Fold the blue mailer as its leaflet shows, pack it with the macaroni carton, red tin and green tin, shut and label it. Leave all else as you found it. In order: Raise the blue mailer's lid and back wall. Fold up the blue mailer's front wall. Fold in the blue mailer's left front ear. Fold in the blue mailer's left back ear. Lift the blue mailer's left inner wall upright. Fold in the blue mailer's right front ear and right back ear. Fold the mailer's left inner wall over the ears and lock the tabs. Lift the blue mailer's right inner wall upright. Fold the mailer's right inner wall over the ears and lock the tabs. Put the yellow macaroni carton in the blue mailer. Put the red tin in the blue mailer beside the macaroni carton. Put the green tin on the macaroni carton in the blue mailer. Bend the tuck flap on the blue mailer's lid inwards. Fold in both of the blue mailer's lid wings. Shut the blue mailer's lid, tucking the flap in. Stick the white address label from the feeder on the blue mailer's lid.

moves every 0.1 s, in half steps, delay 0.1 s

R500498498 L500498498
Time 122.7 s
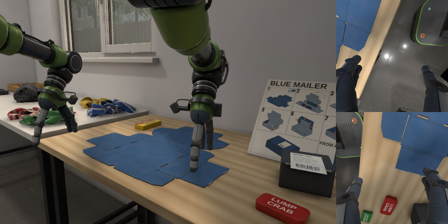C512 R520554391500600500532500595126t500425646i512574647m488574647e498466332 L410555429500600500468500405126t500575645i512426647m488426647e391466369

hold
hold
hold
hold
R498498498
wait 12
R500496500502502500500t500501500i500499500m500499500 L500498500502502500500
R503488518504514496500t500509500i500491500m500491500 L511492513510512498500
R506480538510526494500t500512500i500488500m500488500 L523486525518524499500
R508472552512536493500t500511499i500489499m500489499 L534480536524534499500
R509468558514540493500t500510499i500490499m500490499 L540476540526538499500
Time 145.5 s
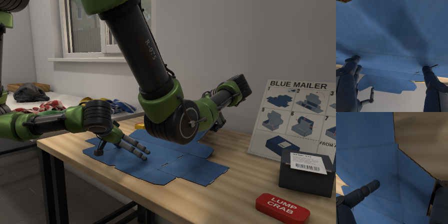C512 R535558483491585552583535457047t500468629i512532631m488533631e500531380 L466575449551569551426505567126t500577645i512425646m488426647e365541418

R454430450533494467500 Lt500492503i500502500
R460430450523490473500 Li500503501
R464430452513486479500
R466434450507482488500i500497500m500495498
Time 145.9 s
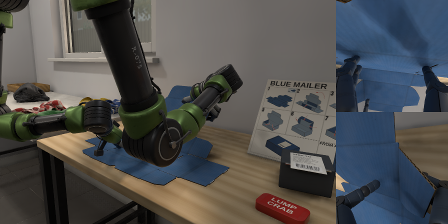C512 R529546475504574567590526466046t500468629i512531630m488532631e491538369 L466575449551569551426505567126t500577645i512425646m488426647e365541418

R462446448504482494500 Lt500491503i500504501
R458456444504482504500 Lt500491504
R457460442504482508500i500500501 Li500505502
R453466436508482510500i500502500
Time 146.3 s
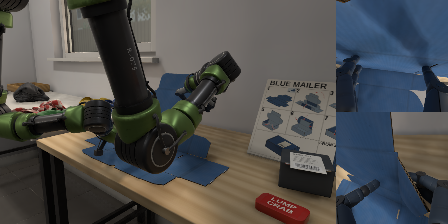C512 R523537467501571570594523476045t500468629i512529630m488531631e488540365 L466575449551569551426505567126t500576645i512424645m488426647e365541418

R447470432512482507500i500502500 Lt500490504
R439478423516482501500 Li500506503
R434484417520480493500
R428498413523482483500
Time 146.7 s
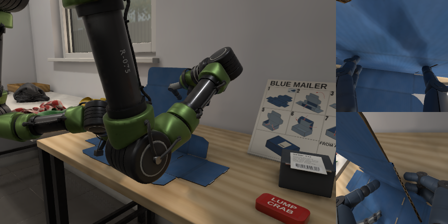C512 R515532456491567574595528487045t500468629i512530630m488531631e484542358 L466575449551569551426505567126t500576645i512424646m488426647e365541418

R426510413525484475500 Li500507503
R428522417523486471500 Lt500489503
R435528423521488473500
R445532435517490477500 Lt500489504i500508503
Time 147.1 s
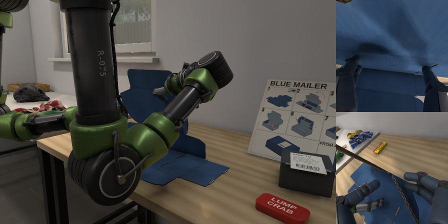C512 R503532441491557582599517500045t500468629i512531630m488531630e470544344 L466575449551569551426505568126t500576645i512424646m488426647e365541418

R456532448513490481500m500496499 L500512498
R466528460509492484500 L500490498
R475524471505492488500 L494470504t500489504i500509503
R483518479500494490500 L467464523500496502500
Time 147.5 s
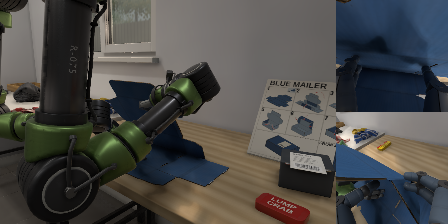C512 R495537432493550586600504506045t500468629i512531630m488530630e457542333 L466575449551570550427505568126t500574646i512425647m488426647e365541418

R487514485m500499500 L434472547504492506500t500502499i500500499
R490512490498496494500 L407486562508488508500t500508497i500495498
R490512490498496494500m500501500 L395494567508486510500t500508497i500494498
R490512490498496494500m500501501 L393496569510486510500t500506498
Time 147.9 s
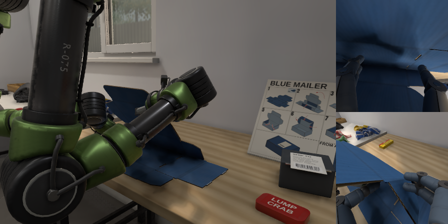C512 R493540429492550586600499509044t500468629i512531630m488528630e453541330 L457570455547571552425502566124t500569647i512430648m488426647e358539416

R490512490498496494500m500502501 L395496569510486510500
R490512490 L399496574510486510500
R492512490498498494500 L402494578510484510500
R492512490496498494500m500501500 L406492584510484510500
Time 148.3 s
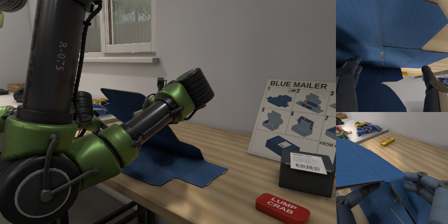C512 R492542427492551585599496512045t500468629i512531630m488530630e452540328 L440570467539571559420495560126t500575645i512427647m488426647e347535409

R492512490496496494500 L410492586512484511500
R492512490498496494500 L412492588512486511500
R492512490498496494500 L416496586512486511500
R490512490498496494500 L435514567508490508500
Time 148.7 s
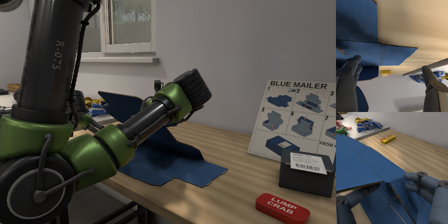C512 R490544426493553584599492513046t500468629i512531630m488531631e450540327 L424568481530570565416487552126t500576645i512427647m488426647e347532394

R491516488496496494500 L460532542506492506500
R487522483496494490500 L483532519
R485528481495492486500m500499500 L494522506
R485534479495490482500
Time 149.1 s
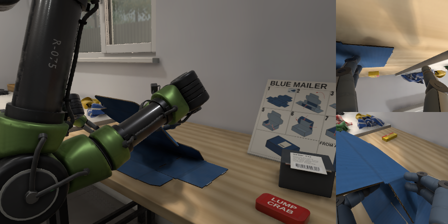C512 R489546424493554584598489516046t500468629i512531630m488532631e449539325 L416570490525568569414483547126t500576645i512425646m488426647e353532386

R487534481495488480500
R487536481495486478500m500498500 Li500503501
R487536481495486478500
R487538481495486478500 Li500504501
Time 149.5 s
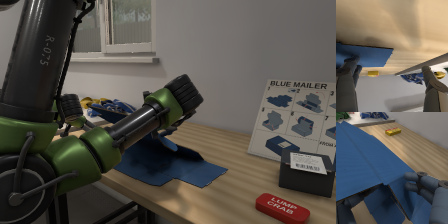C512 R486552420494557582595478523046t500468629i512531630m488532631e446537321 L415571490526568569413485547126t500576645i512424646m488426647e353532385

R487540481495486478500 Li500504502
R487540481495486478500m500497499
R489540483495488478500 Li500505502
R493528488497492484500m500496499 Li500505502
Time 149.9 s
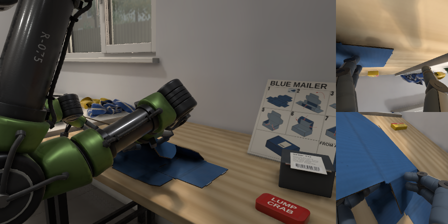C512 R484558417495560580589466531046t500468629i512531630m488533631e444535317 L415571490526568569413485547126t500576645i512424646m488426647e353532385

Rm500495499
R498506498
Li500506503
Rm500495499
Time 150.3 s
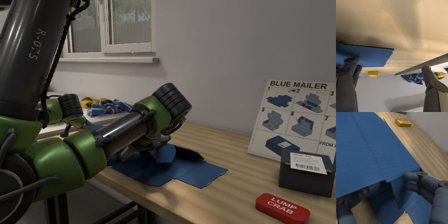C512 R483562415496561579585460534046t500468629i512531630m488532631e443534315 L415571490526568569413485547126t500576645i512424646m488426647e353532385

hold
Li500507503
Rm500495498
hold
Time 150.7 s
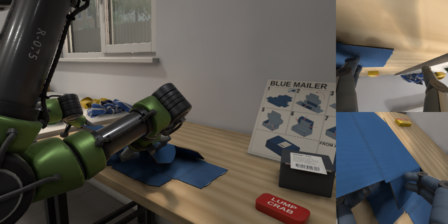C512 R483562415497561579585460534046t500468629i512531630m488532631e443534314 L415571490526568569413486547126t500576645i512425646m488426647e353532385

hold
Li500508503
hold
hold
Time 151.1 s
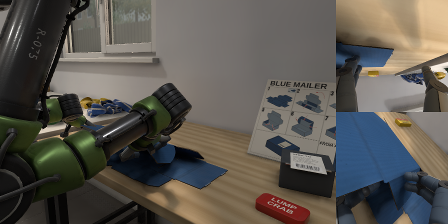C512 R483562415496561579585461534045t500468629i512531630m488531630e443534314 L415571490526568569413486547126t500576645i512425646m488426647e353532385

Rm500496500
Li500509503
hold
Rm500497500
hold
Li500509503
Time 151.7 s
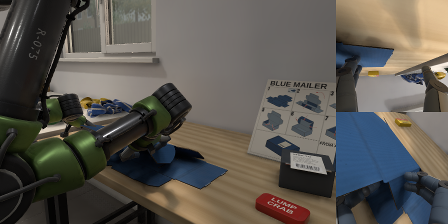C512 R484562415497561579585461534045t500468629i512531630m488530630e443534314 L416571490526568569413486547126t500576645i512425646m488426647e353532385

hold
R502490508500502506500m500498500 Li500510503
R507472516501508518500
R513454527505514528500
R519444533506520534500
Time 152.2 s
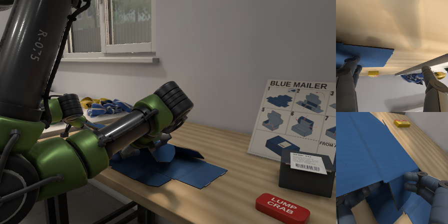C512 R484559416495561579588465532045t500468629i512531630m488530630e443535316 L416571490526568569413486547126t500576645i512425646m488426647e353532385

R520442535508522534500m500499500
R522442535508522536500
R528438541508522536500 Li500511504
R538432550510522539500m500501500
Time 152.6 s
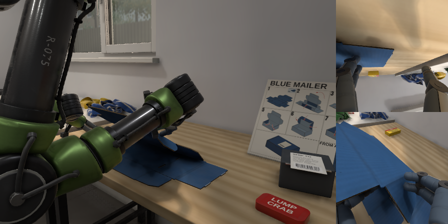C512 R487550421493556582597483520045t500468629i512531630m488529630e446538322 L416571490526568569413486547126t500576645i512425646m488426647e353532385

R547428562508522536500
R555430571502520536500
R563438579492518536500 Li500512504
R566448583484516533500
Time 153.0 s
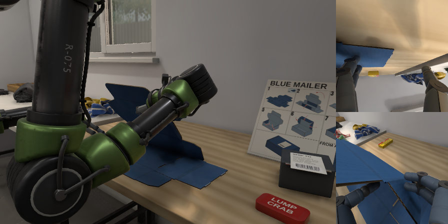C512 R495538431492552585600503507045t500468629i512531630m488530630e455541331 L416571490526568569413486547126t500576645i512425646m488426647e353532385

R568458585480516533500
R568468585478514533500m500501500
R564480581479514527500 Li500512505
R559492575479514519500
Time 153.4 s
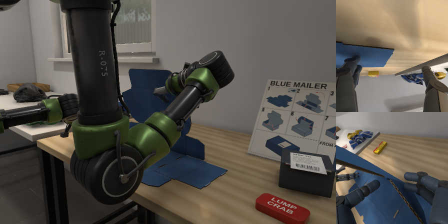C512 R506531445488560579597523497046t500468629i512531630m488531630e473543347 L416571490526568569413486547126t500576645i512425646m488426647e353532385

R556508539483512511500 Li500513505
R555524482488508505500
R555536434494506496500 Li500513504
R550542414499506482500
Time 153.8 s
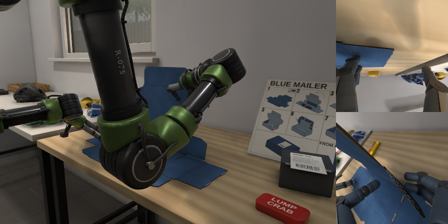C512 R516533450488566574595529489046t500468629i512531630m488531630e483542356 L416571490526568568413486548126t500576645i512425647m488426647e353532385

R542542416501506468500
R533538429502506458500
R529536439500508454500 L496514504
R526534445500508452500
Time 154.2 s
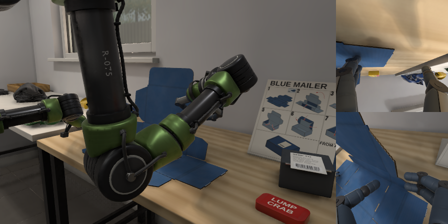C512 R524540436503566575598512486046t500468629i512531630m488531630e477543349 L416571489526568568413486547126t500576645i512426647m488426647e353532385

R522528455500506460500
R513518471501504474500
hold
R500502498500500496500
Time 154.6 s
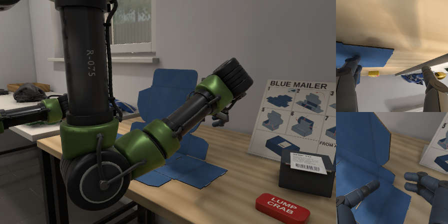C512 R528544429519563575598492483046t500468629i512531630m488531630e469544343 L416571490526568568413486547126t500576645i512425647m488426647e353532385

hold
Li500514504
hold
hold
R500502504
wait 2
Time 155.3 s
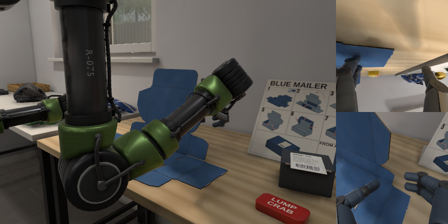C512 R528544429519563575598491483046t500468629i512531630m488531630e468543343 L416571490526568568413486548126t500576645i512426646m488426647e353532385

hold
hold
R500496502 L496508502
R500486502e500486500 L496500502i500515505e500490510
R500474502e500472500 L496486502e500476510
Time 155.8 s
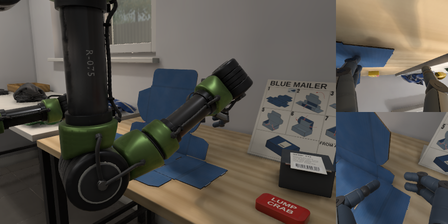C512 R528544429519563575598491483046t500468629i512531630m488531630e468543343 L416571490526568568413485547126t500576645i512426646m488426647e353532385

R498460500e498456498 L498470502i500512504e500460508
R498450500e498450500 L500454502i500505501e500452508
R498440498e502446500 L500440500i500492497e500448504
R498436498e504446502 L500434498i500489496e500446502
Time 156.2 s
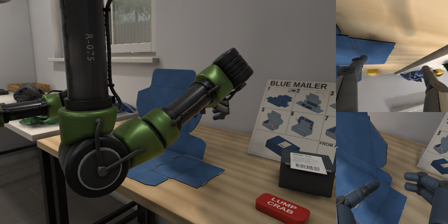C512 R528537429519563575598491483046t500468629i512531630m488531630e468538343 L415566490523568569414482547126t500576645i512438650m488426647e353527386

R500436498e504446502 L500436498i500490497e500446500
R500440498e502446500 L500442498e500446500
R500444500e500446500 L500444500e500446500
R498448500e498446498 L500448500e502446500
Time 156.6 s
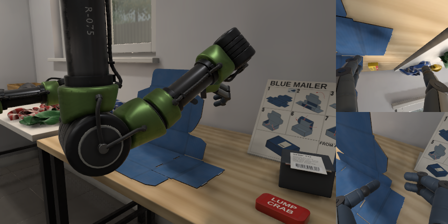C512 R528527429519563575598491483046t500468629i512531630m488531630e469529343 L415555490523568569414482547126t500576645i512427647m488426647e353518386

R498446500e498446500 L500446500e502446500
R498444498e500446500 L498446498e500446498
R498446498e500446500 L498446498e500446498
R500448498e498446500 L498448498e500446498
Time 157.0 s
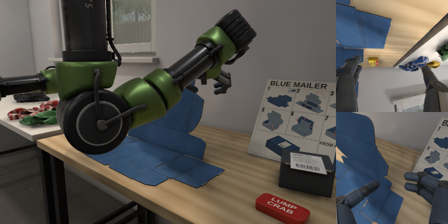C512 R528518429519563575598491483046t500468629i512531630m488531630e469520343 L415546490523568569414481547126t500576645i512426647m488426647e353509387

R500448500e498446500 L500446500e500446500
R500444500e500446500 L500444500e502446500
R498446500e500446500 L500446500e500446500
R498446498e500446500 L498446498e500446498
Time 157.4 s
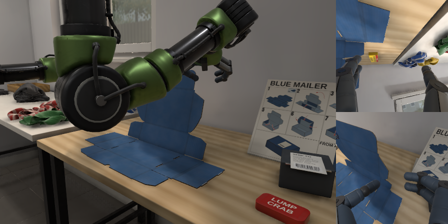C512 R528509429519563575598491483046t500468629i512531630m488531630e469511343 L415537490523568569414481547126t500576645i512426647m488426647e353500386

R498446498e498446500 L498448498e500446498
R498446498e498446500 L498448498e500446498
R498446498e500446500 L500446498e500446500
R500446498e500446500 L500446500e500446500
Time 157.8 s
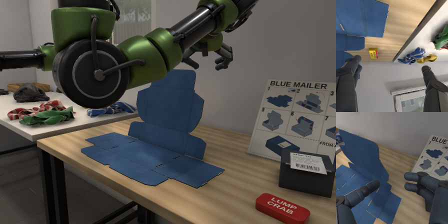C512 R528501429519563575598491483046t500468629i512531630m488531630e469502343 L415530490523568569414482547126t500576645i512426647m488426647e353491386

R500446500e500446500 L500444500e500446500
R500446500e500446500 L498446500e502446498
R498448500e498446500 L498448498e500446498
R498452498e496446498 L498454498e500446498
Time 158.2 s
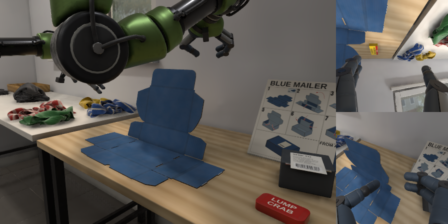C512 R528491429519563575598491483046t500468629i512531630m488531630e469493343 L415520490523568569414482547126t500576645i512426647m488426647e353482386

R498462498e494448496 L500462498e500450500
R498474498e494464498 L500474498e502464500
hold
hold
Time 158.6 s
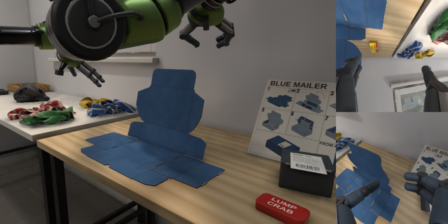C512 R528485429519563575598491483046t500468629i512531630m488531630e468485343 L415514490523568569414481547126t500576645i512426647m488426647e353474387

hold
R476528489496510506500t500502500i500498500m500499500 L530510491497502484500t500498500i500501500m500502500
R455558478491518512500 L561524483493502470500t500489500i500510500m500510500
R433584469489524518500t500506498i500495499m500495499 L585536474492502458500t500488500i500512500m500512500
R428590465489526518500t500502500i500499500m500498500 L590538468490502454500t500489500i500511500m500511500
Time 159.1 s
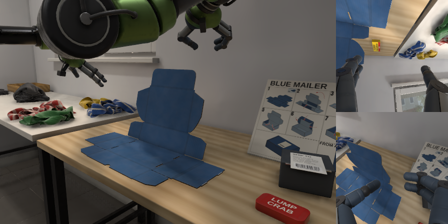C512 R525489428520565573598493479044t500469629i512530630m488531630e464484340 L419515489528567568413488548125t500572646i512430647m488430647e352474388

R426592465487528519500t500499500 L588538464486500451500t500489500i500510500m500511500
R428592465487528519500 L586536460484498453500t500489500i500511500m500511500
R429592467487528519500 L586536456482496453500t500489500i500510500m500511500
R429594467487526517500 L584536452480494455500t500489500i500510500m500511500
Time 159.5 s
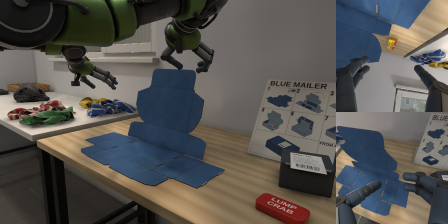C512 R513504422524573565593501464041t500471629i512528630m488529630e450480328 L435522484545562564413515547095t500557646i512445647m488445647e352475394

R431596471487526517500 L578538447478494457500t500489496i500511496m500511495
R433596479485526519500 L575538443476492459500t500489492i500511493m500511491
R438596499481526519500 L569540439474490461500t500487485i500512486m500513485
R447592522477524517500 L565540437472488463500t500491494i500505497m500504498
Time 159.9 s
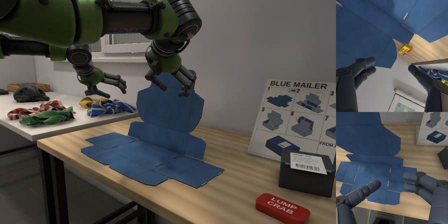C512 R502521417525580555586508450041t500470629i512528630m488529630e443475316 L449528475558555560418541541066t500542642i512459644m488460642e352477401

R462586550475520513500 L559540435470484465500t500488497i500509498m500508499
R475578573473516511500 L555542432467484467500t500497495i500503494m500503495
R488570594472512509500 L549546428467482470500t500500494i500502493m500502493
R493564604470510509500 L543546426465480472500i500499494m500499495
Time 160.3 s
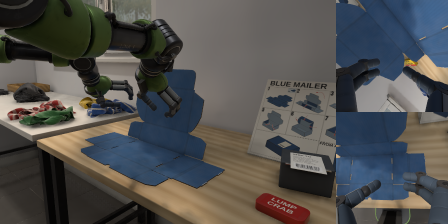C512 R495536423524588540579507438041t500470629i512528630m488529630e454478315 L459534465564552557427563525043t500530634i512469636m488469636e354478407

R499562606472508509500 L538548422465478476500t500495496i500505496m500504497
R500566598474506507500 L530550419463476478500t500501500i500501499m500500499
R500574582478504507500 L522552415463474482500t500501501
R499586564482502505500 L514552413463472486500i500498501
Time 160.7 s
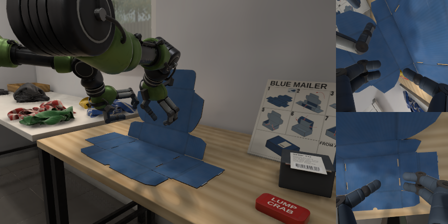C512 R494547440521595523575499434041t500470629i512528630m488529630e467484334 L466542452565553555436576503041t500529628i512471630m488471630e358480413

R500596540488502503500 L506554408462470490500
R499604520 L500554406462470492500
R500604504 L492556404464468496500
R498598498 L484554401464468500500
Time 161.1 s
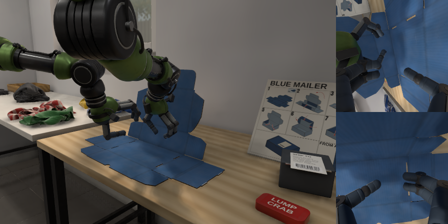C512 R494563449520597514574495433041t500470629i512528630m488529630e472484349 L468552437560559554443579476045t500532630i512470631m488469630e362481417

R498576496 L474554401466466506500
R500552498 L470556407468468509500
R498534498 L477566433478478507500
R500526498 L486572463488488503500
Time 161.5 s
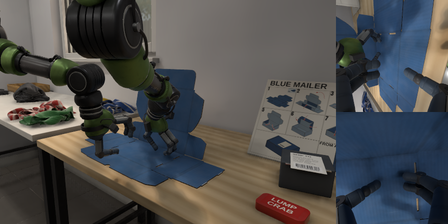C512 R494577449520597514574495433041t500470629i512528630m488529630e474484355 L465561421548570552450571451045t500532630i512470631m488469630e367482420

Rt500499501 L493556488
R500516496m500500501
R500516496t500498503 L500510500
hold
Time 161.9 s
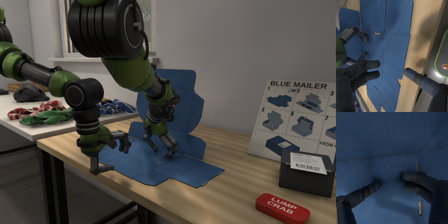C512 R494579449519597515574496433040t500471627i512528630m488529629e474483356 L462571416545574551452568445045t500532630i512470631m488469630e371483420

Rt500497504m500499502
hold
Rt500496504
Rt500495504m500498502
Rt500495505m500498503 L504500504
hold
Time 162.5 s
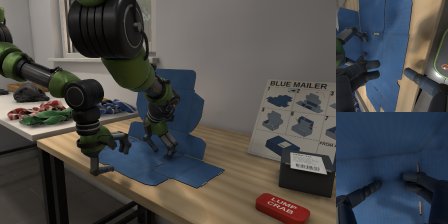C512 R494578449519597516574496433040t500472628i512528630m488530630e474483356 L463571416545574551451568445045t500532630i512470631m488469630e371483420

Rt500494505
L504500502
Rt500493504
hold
hold
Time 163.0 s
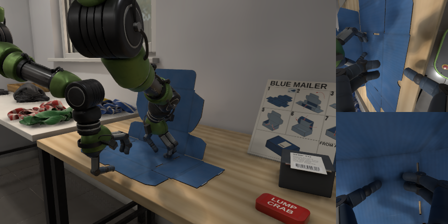C512 R494578449519597516574496433040t500472629i512528630m488529631e474483356 L463571417545574551451568445045t500532630i512470631m488469630e371483420

R500522496t500492504 L504510500
R500524496 L510520502
L514520507
L515514515
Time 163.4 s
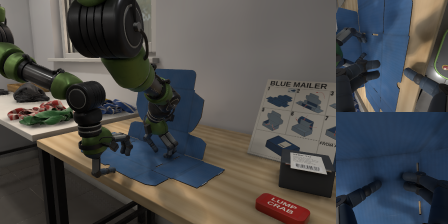C512 R494578449519597516574497433040t500471629i512528630m488529631e474483356 L464573417545574551451568445045t500532630i512470631m488469630e372483419

Rt500491504 L515506519
L517502521t500501500
L517502519
Rt500491505 L517502519
